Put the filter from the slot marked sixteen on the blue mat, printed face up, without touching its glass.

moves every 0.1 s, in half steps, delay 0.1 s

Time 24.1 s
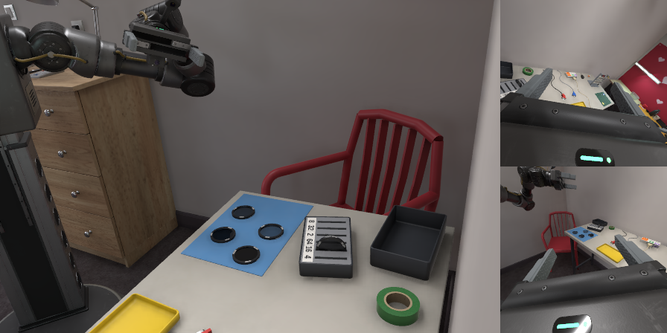C524 R345550376593512534536475410110e230568380 L462526430534509406414463465110e457558540

hold
L508510494503496501500
L521526483508492503500
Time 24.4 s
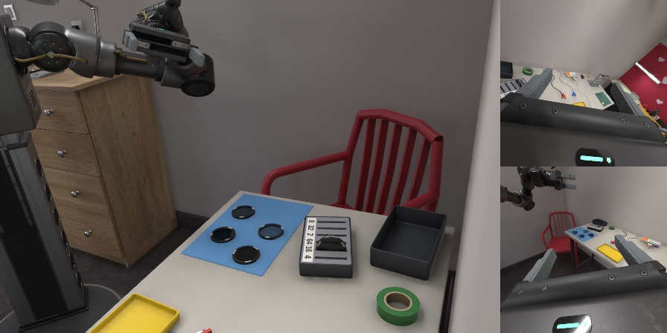C524 R345550376593512534536475410110e230568380 L462527430534509406414463465110e457558540

L537548471514484506500
L550568461520478508500
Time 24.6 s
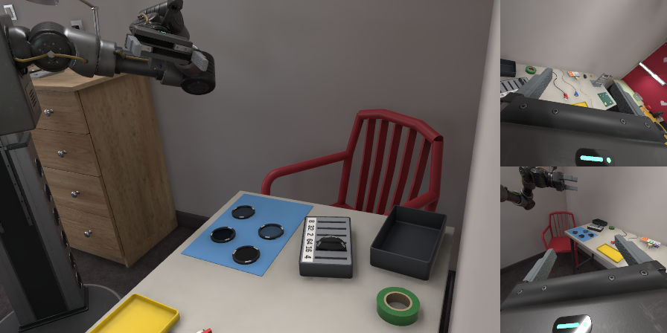C524 R345550376593512534536475410110e230568380 L465530428537513408415463461110e458557539

L559580456524474508500
L562586454527472509500
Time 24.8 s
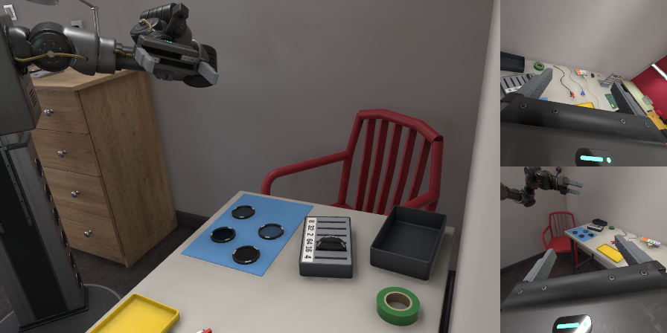C524 R345550376593512534536475410110e230568380 L470537424543520412420464452110e460552538

L551568467521478507500
L529536486511486504500e514432482
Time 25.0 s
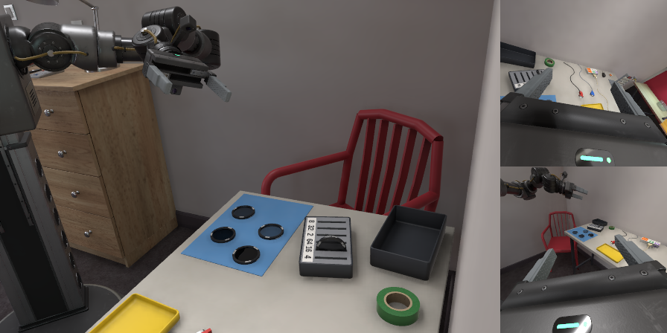C524 R346550376593512534536475410110e230568380 L476545419550529419426466442110e464541536

L508510498503496501500e501506488
Le500542491
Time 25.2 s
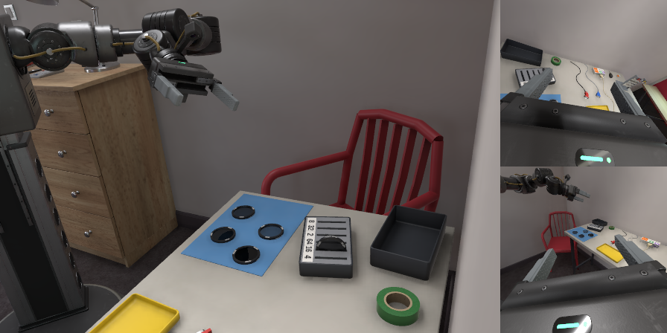C524 R345550376593512534536475410110e230568380 L478548418553532421428467438110e465532534

Le498548487
Le498554483
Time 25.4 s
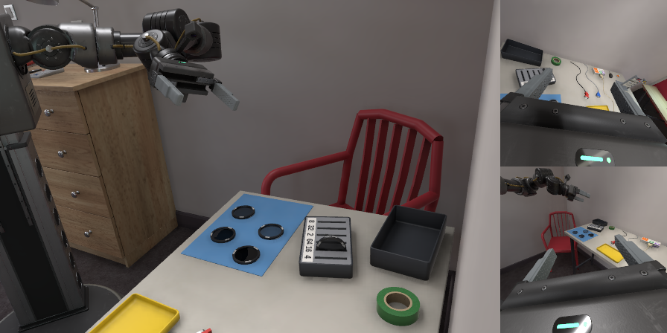C524 R346550376593512534536475410110e230568380 L478548419553532421428467439110e465536533

Le496556478
L505508496503496501460e500544471
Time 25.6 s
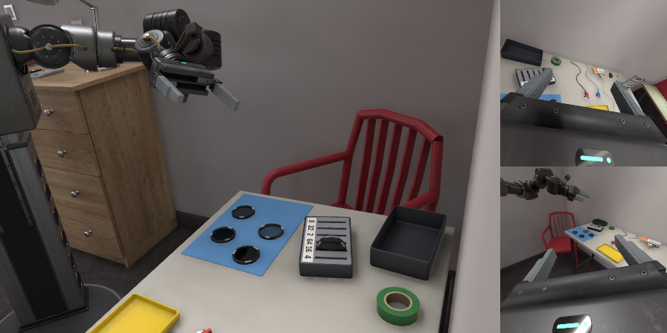C524 R346550376593512534536475410110e230568380 L478548419553532421428467439110e465541531

L524534486509488505460e505524455
L545560474516480506460e506530429
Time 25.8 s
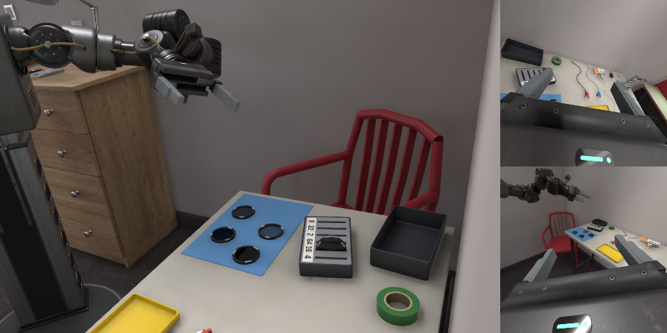C524 R345550376593512534536475410110e230568380 L479549418554533422429467437109e465546529

L559578465521474507460
L561586460524472508460e500534398
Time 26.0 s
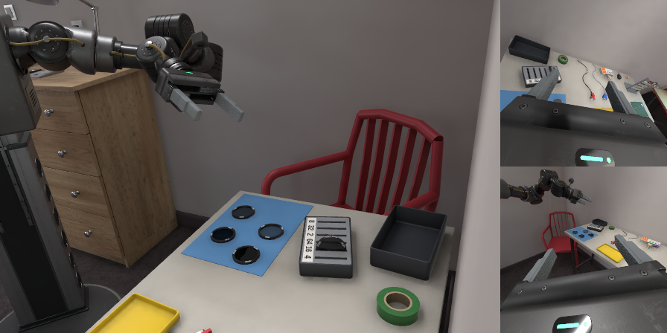C524 R345550376593512534536475410110e230568380 L484555415558539429435470430081e465548523

L561590462527472509460e501514404
L561588466527470509460e498514408
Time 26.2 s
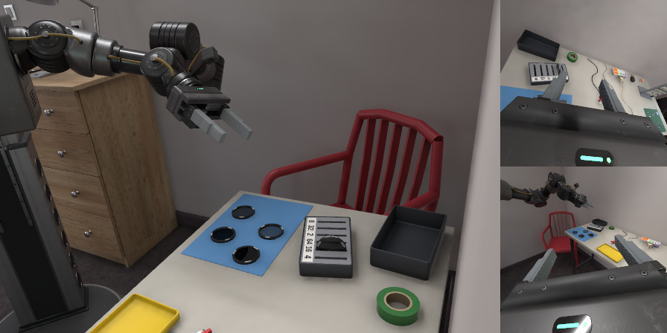C524 R346550376593512534536475410110e230568380 L490564411563546438443474422054e465552513

L563592470526470508468
L561594471526470508500
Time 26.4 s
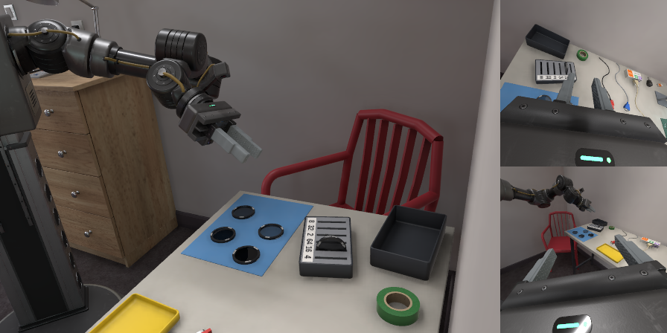C524 R345550376593512534536475410110e230568380 L496573408567553449451480415025e465553504

L561594475526470508500
L557590479524470508500
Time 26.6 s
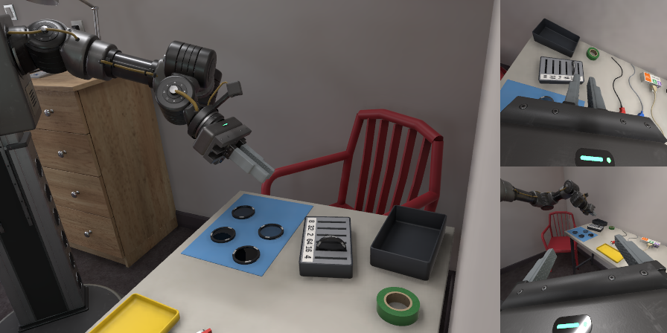C524 R345550376593512534536475410110e230568380 L502582405570559460460486409015e463556495

L549582487520472506500
L541570493518478505500
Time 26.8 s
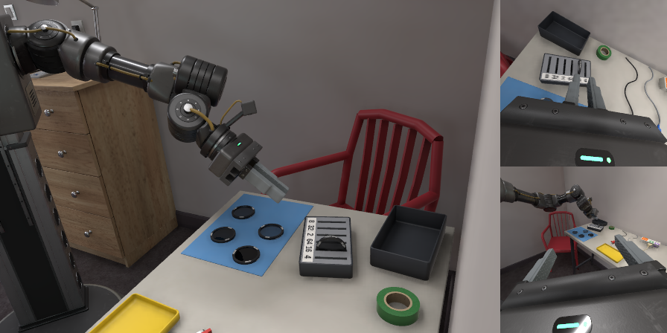C524 R346550376593512533535475410110e230568380 L508590403572564472470493405015e461558487

L530550499512484503500
L521534501508488503500
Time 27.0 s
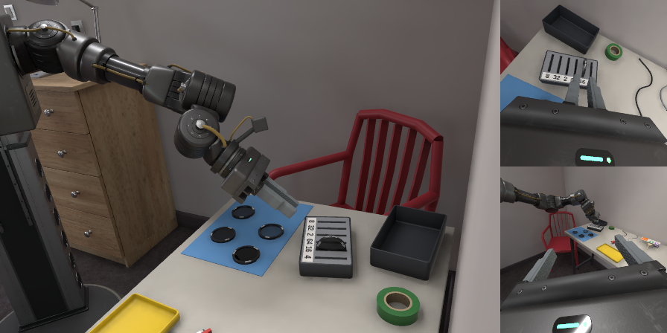C524 R345550376593512534536475410110e230568380 L511597402572567481476498403015e460559482

L510520502
hold
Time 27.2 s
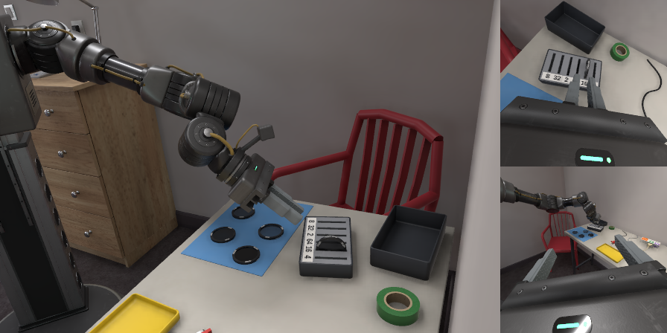C524 R346550376593512534536475410110e230568380 L513600402572568485480500402015e459559479

hold
hold
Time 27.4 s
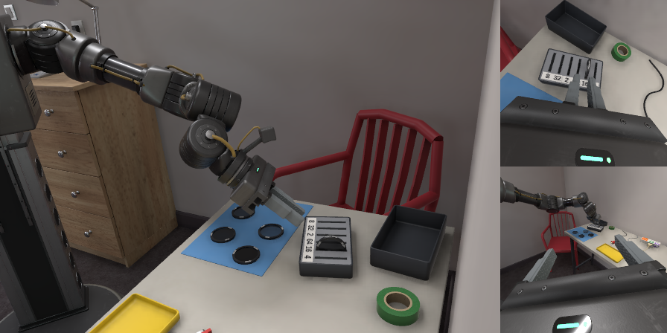C524 R345550376593512534536475410110e230568380 L513600402572568485480500402015e458559478

hold
L513512489
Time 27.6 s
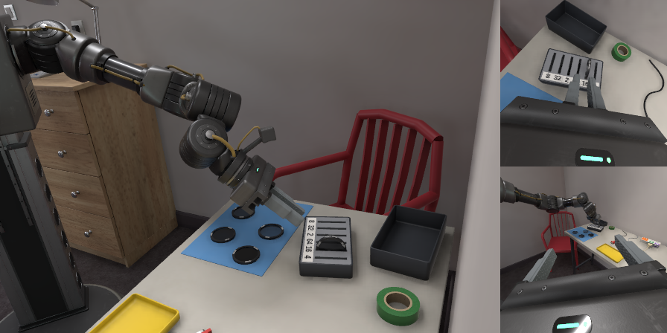C524 R345550376593512534536475410110e230568380 L513600402572568485480500402015e458559478

L524524480
L531534476
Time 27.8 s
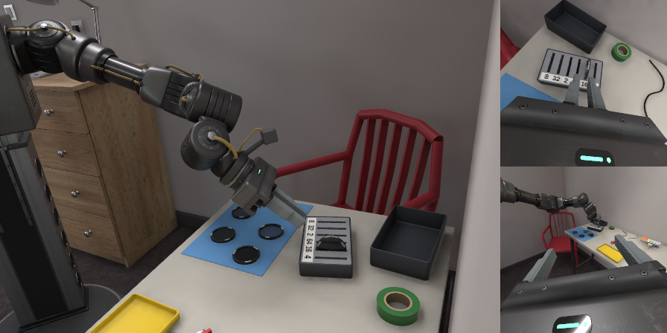C524 R345550376593512534536475410110e230568380 L515601401572568486480500402015e458559478

L529538482
L523534489
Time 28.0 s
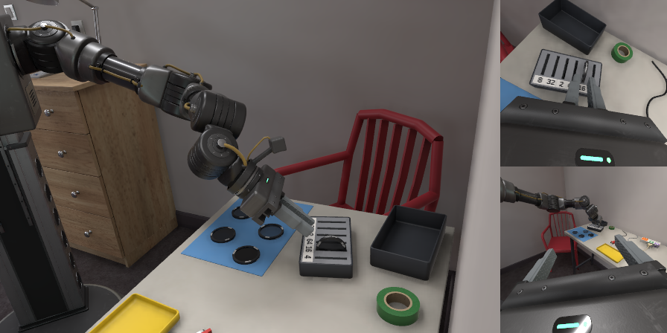C524 R345550376593512534536475410110e230568380 L518605399572568486481500402015e458558476

L515526495
L510516497
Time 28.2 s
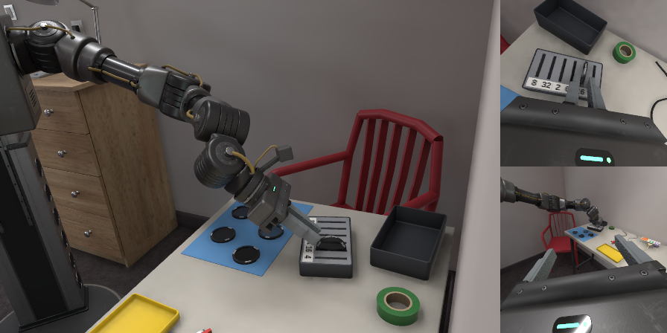C524 R345550376593512534536475410110e230568380 L520608398572568486480500402015e457558475

L506508499
L504504498
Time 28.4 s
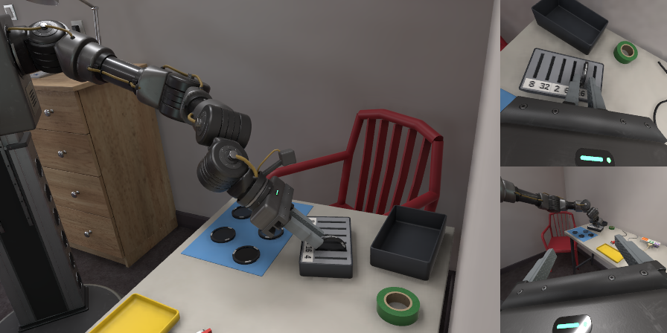C524 R345550376593512534536475410110e230568380 L521610398572568486480500402015e457558474

hold
hold
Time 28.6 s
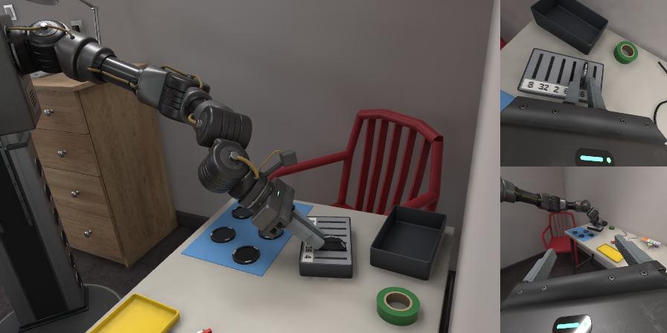C524 R345550376593512534536475410110e230568380 L521610398572568485480500402015e457558474

hold
L498498501500500500485
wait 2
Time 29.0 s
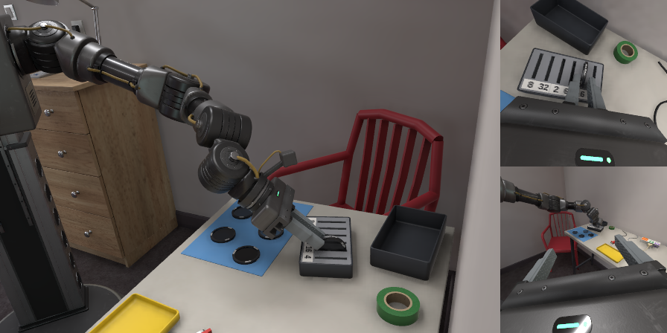C524 R345550376593512534536475410110e230568380 L521610398572568485480500402015e457558474

hold
hold
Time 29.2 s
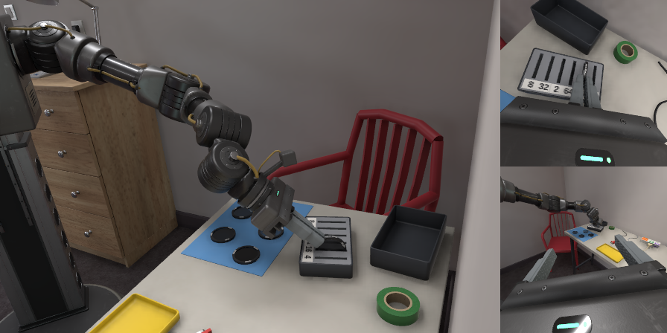C524 R345550376593512534536475410110e230568380 L521610398572568485480500402004e457558474

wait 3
L500482500
L500462500
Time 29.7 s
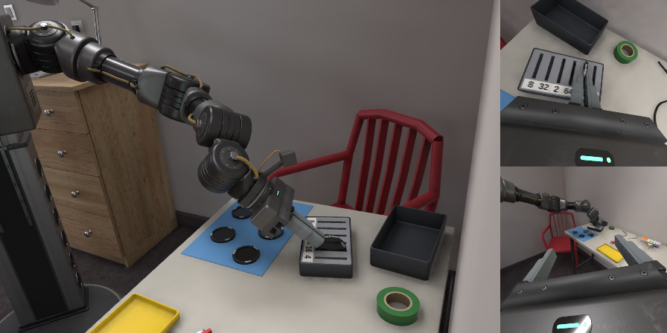C524 R345550376593512534536475410110e230568380 L521610398572568485480500402004e457558474

L501442502497500499500
L498436505494500501500
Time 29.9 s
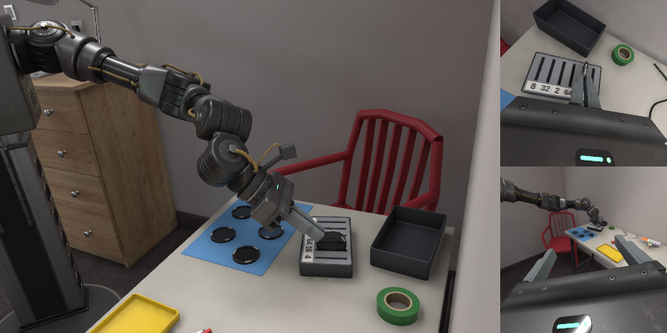C524 R346550376593512534536475410110e230568380 L521605397572567485480500402004e458557474

L493444523481496507500
L487454542470494512500
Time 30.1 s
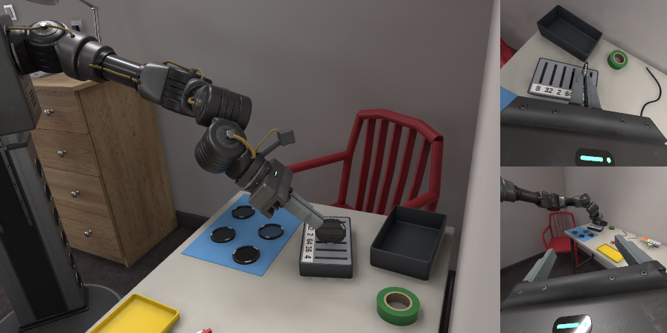C524 R345550376593512534536475410110e230568380 L521599398572567483480497402004e459556475

L484470563463492516500e519518591
L482480569462492518500e516518599
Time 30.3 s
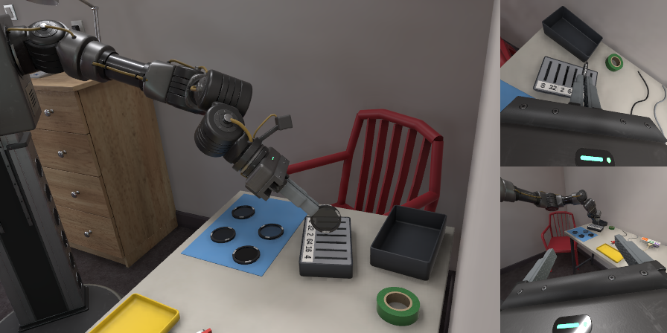C524 R345550376593512534536475410110e230568380 L519595403570568477483485403004e461556481

L481490571463492520500
L479494572466492521500
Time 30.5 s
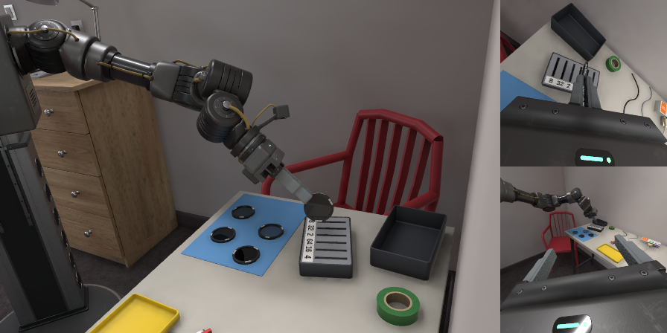C524 R346550376593512534536475410110e230568380 L517593410566569470487471405004e462558491

L479502572467492523500
L479506572466492525500
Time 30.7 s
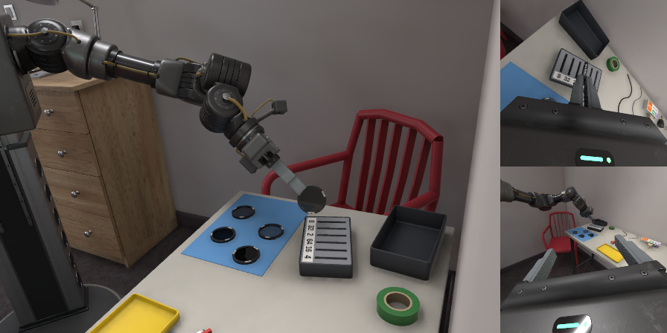C524 R345550376593512534536475410110e230568380 L515593417563569464492460409004e463558501

L479510572466490527500
L478514570469490528500
